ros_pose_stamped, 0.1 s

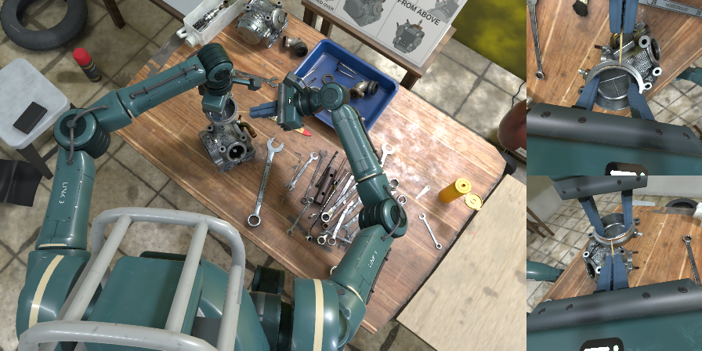R 548 -55 166, -6 88 -48, 100 7 1, 1. L 549 33 160, -1 1 -100, -99 15 1, 46. Base. Camera 76 -118 1098, 31 2 -95, 12 -99 2
right_pose: {position: {x: 0.5480, y: -0.0546, z: 0.1664}, orientation: {x: -0.583, y: -0.631, z: -0.350, w: 0.373}}
right_gripper: {position: 0.0014}
left_pose: {position: {x: 0.5486, y: 0.0326, z: 0.1597}, orientation: {x: -0.652, y: 0.758, z: 0.007, w: 0.003}}
left_gripper: {position: 0.0465}
base: {forward: 0.0000, left: 0.0000, turn_left: 0.000}

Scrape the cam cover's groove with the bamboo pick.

right_pose: {position: {x: 0.5468, y: -0.0528, z: 0.1660}, orientation: {x: -0.581, y: -0.633, z: -0.349, w: 0.375}}
right_gripper: {position: 0.0001}
left_pose: {position: {x: 0.5511, y: 0.0308, z: 0.1607}, orientation: {x: -0.811, y: 0.585, z: 0.003, w: 0.005}}
left_gripper: {position: 0.0495}
